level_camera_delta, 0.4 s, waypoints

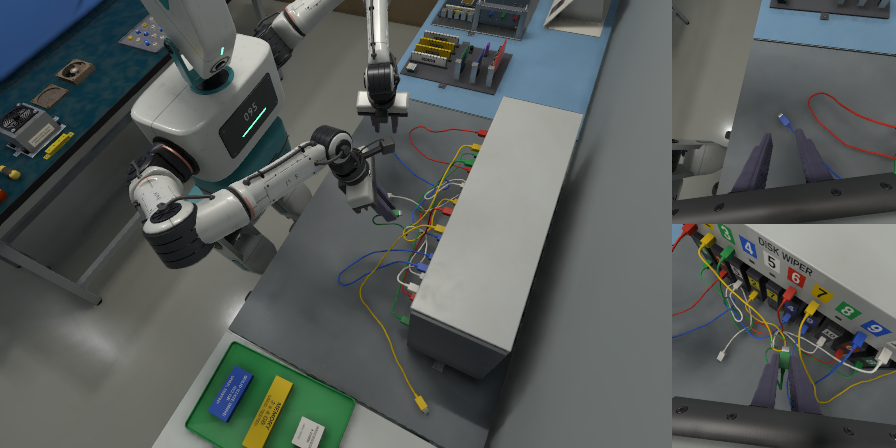R 27 768 490, 40 92 0, -1 0 -100, 16. L 40 846 830, 6 94 34, 98 0 -18, 38. Base. Camera 968, -11 85 52, 99 13 0

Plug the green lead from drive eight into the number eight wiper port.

R529496451500542500484 L500500500 B500500500
